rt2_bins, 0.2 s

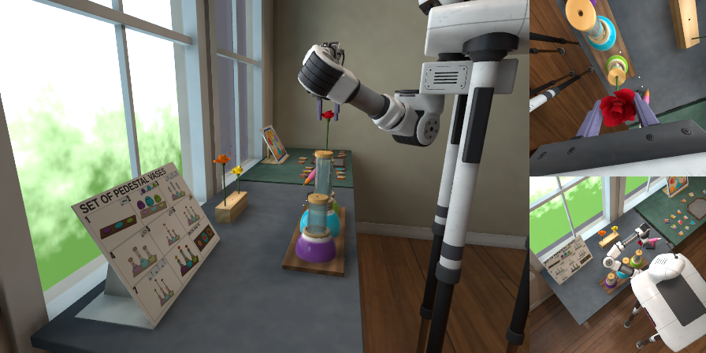R 534 -111 1171, 0 -3 -100, 100 -2 0, 50. Base. Camera 239 1038 1255, 42 -87 -26, -90 -43 0

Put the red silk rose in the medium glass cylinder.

0 129 128 101 128 128 128 161 128 128 128
